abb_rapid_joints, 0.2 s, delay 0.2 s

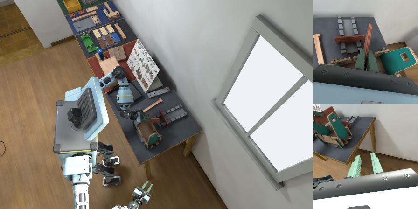R joints 96 94 -108 114 -27 25 -86, 420 -370 192, 57 67 -47, 76 -65 0, 27. L joints 124 28 -131 129 26 -71 -59, 486 121 203, 79 -7 -61, -8 -100 1, 8. Torso joints 488. Base. Camera 439 -620 1791, 8 48 -87, 99 -16 0
T_ROB_R: MoveAbsJ [96.4,94.2,-107.7,114.0,-26.8,25.3,-86.2], vmax, fine, tool0;
T_ROB_R: g_MoveTo 27.3;
T_ROB_L: MoveAbsJ [123.9,27.7,-131.2,129.0,26.5,-70.5,-58.9], vmax, fine, tool0;
T_ROB_L: g_MoveTo 7.9;
Set_torso [487.5];
Set_base [0.0,0.0,0.0];

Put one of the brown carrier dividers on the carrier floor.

T_ROB_R: MoveAbsJ [96.4,94.2,-107.7,114.0,-26.8,25.3,-86.3], vmax, fine, tool0;
T_ROB_L: MoveAbsJ [116.7,22.5,-124.3,130.8,35.9,-91.4,-48.2], vmax, fine, tool0;
T_ROB_L: g_MoveTo 0.0;
Set_base [0.2,0.0,0.0];
